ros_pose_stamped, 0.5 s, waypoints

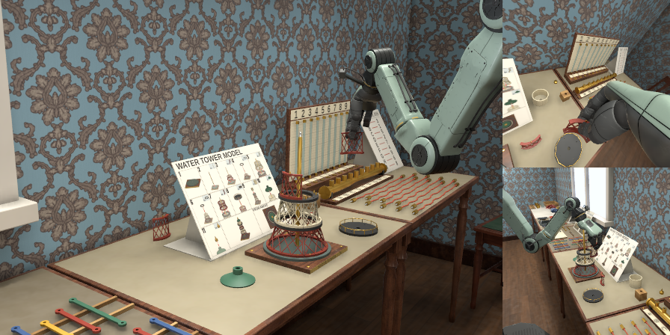R 571 -296 1083, 11 17 -98, 47 -88 -10, 0, tips 20 47 148, 31 61 150, 8 63 149, -14 52 67. Base. Camera -141 1258 1348, 57 -79 -22, -81 -58 1
pose: {position: {x: 0.5707, y: -0.2962, z: 1.0826}, orientation: {x: -0.965, y: -0.240, z: -0.076, w: 0.068}}
gripper: {position: 0.0000}
thumb: {thumb_x: 0.0203, thumb_y: 0.0473, thumb_z: 0.1479}
index: {index_x: 0.0306, index_y: 0.0611, index_z: 0.1503}
middle: {middle_x: 0.0081, middle_y: 0.0625, middle_z: 0.1494}
ring: {ring_x: -0.0135, ring_y: 0.0519, ring_z: 0.0671}
base: {forward: 0.0000, left: 0.0000, turn_left: 0.000}

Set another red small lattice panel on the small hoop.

pose: {position: {x: 0.6091, y: -0.1868, z: 1.0554}, orientation: {x: -0.905, y: -0.411, z: -0.062, w: 0.094}}
thumb: {thumb_x: 0.0237, thumb_y: 0.0632, thumb_z: 0.1419}
index: {index_x: 0.0276, index_y: 0.0511, index_z: 0.1463}
middle: {middle_x: 0.0075, middle_y: 0.0566, middle_z: 0.1466}
ring: {ring_x: -0.0135, ring_y: 0.0515, ring_z: 0.0675}
base: {forward: -0.0002, left: 0.0000, turn_left: 0.000}
